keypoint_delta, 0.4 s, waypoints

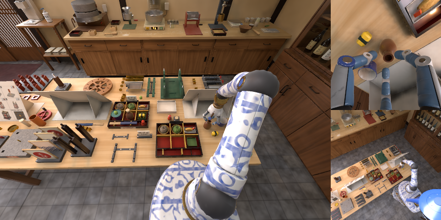R 312 723 507, 0 100 0, -39 1 92, 42, tips 0 -29 146, 25 14 147, -25 14 146. Base. Camera 825, 0 77 63, 100 0 0

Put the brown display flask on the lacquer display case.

R498525505502501497497501505t500501500i499499500m501500500
